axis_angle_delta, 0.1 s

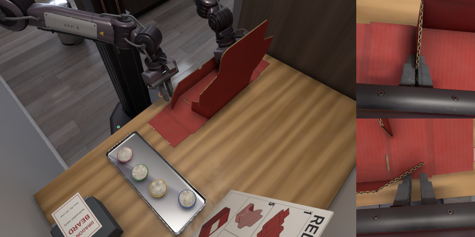R 351 -81 849, 31 -1 -95, -2 -100 0, 13. L 436 192 821, 50 -1 -87, -1 -100 0, 2. Base. Camera 744 -379 1448, -42 36 -84, 69 72 -4

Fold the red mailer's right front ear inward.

right position: 2.4 0.9 0.0; rotation: 0.11 0.99 -0.03 2.2
left position: -0.4 -0.1 -1.0; rotation: 0.96 0.23 -0.15 0.1; gripper: 0.0
